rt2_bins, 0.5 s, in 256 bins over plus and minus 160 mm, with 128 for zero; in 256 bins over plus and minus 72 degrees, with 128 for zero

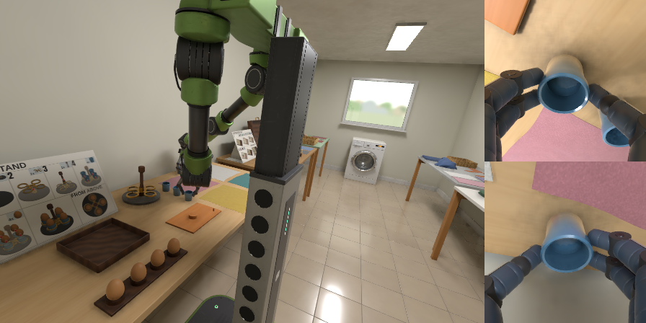R 727 -454 864, 21 9 -97, -38 92 1, 39, tips 0 -28 145, 12 29 146, -12 27 146. L 404 -155 864, 7 -12 -99, 86 50 0, 39, tips 0 28 145, 12 -28 146, -12 -28 146. Base. Camera -336 763 1381, 42 -87 -26, -88 -46 11

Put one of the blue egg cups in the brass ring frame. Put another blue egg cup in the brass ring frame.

0 128 128 128 128 128 128 207 128 128 128 128 128 128 128 128 128 129 130 156 128 128 128 207 128 128 128 128 128 128 128 128 128 128 128 128
